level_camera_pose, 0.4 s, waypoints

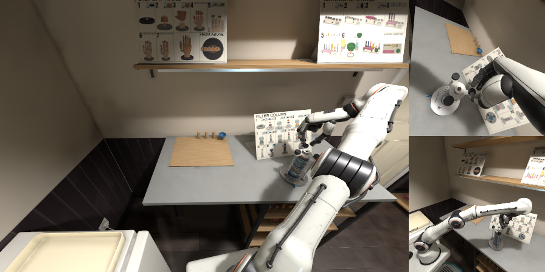R 537 426 560, -1 100 0, -76 -1 65, 16, tips 21 48 176, 34 85 178, 9 86 178, -14 57 94, -30 56 84. Base. Camera 1553, 0 57 82, 100 0 0
R634606390499600500424499565016t500500500i500500500m500500500r500500500l500500500 B500500500

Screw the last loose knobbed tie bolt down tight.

R634610390500600500438500578016t500501500i500500499l501500500
